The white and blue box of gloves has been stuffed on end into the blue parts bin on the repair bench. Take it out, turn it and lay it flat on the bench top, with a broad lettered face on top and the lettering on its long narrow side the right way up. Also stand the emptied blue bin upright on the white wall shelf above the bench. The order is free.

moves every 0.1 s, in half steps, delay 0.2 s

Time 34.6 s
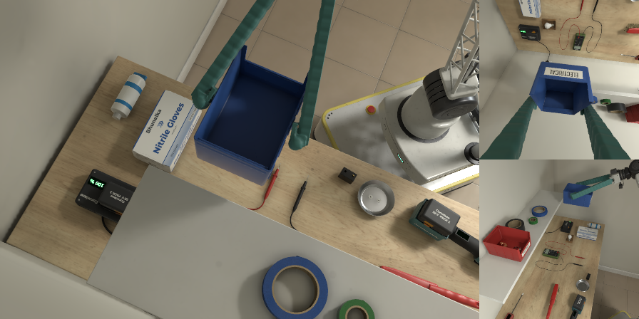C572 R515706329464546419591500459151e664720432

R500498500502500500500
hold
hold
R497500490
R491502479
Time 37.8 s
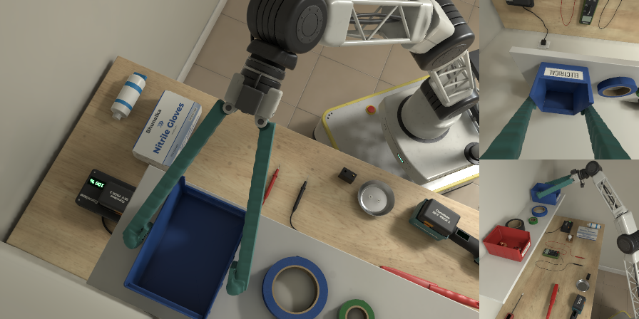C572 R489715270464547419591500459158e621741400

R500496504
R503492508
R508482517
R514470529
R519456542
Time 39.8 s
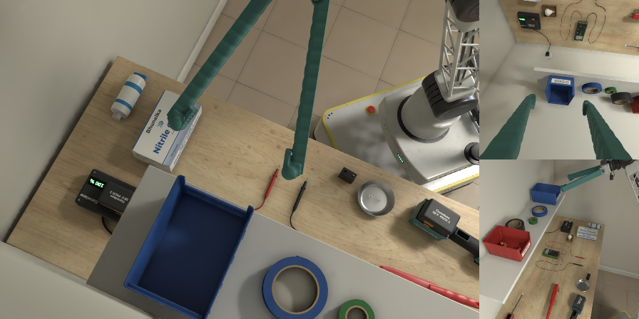C572 R508694313464547419591500459167e642727422

hold
hold
hold
hold
hold
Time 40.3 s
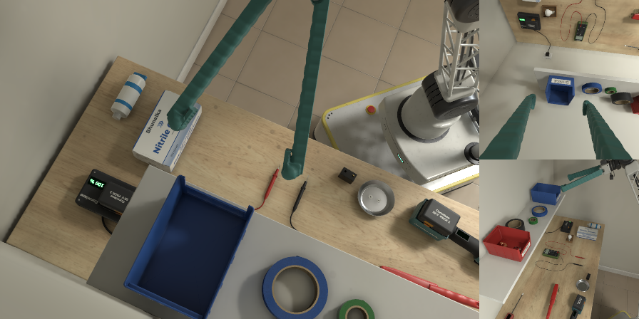C572 R508694313464547419591500459167e641727422

hold
hold
hold
hold
hold
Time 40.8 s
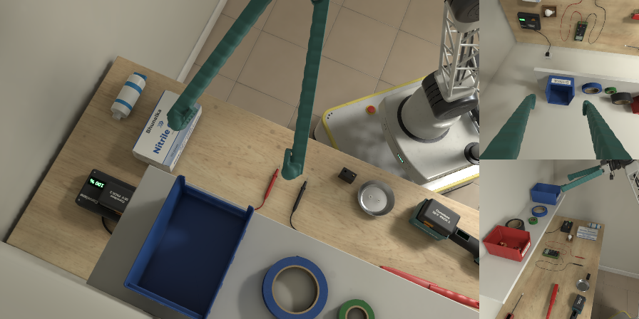C572 R508694313464547419591500459167e641727422

done
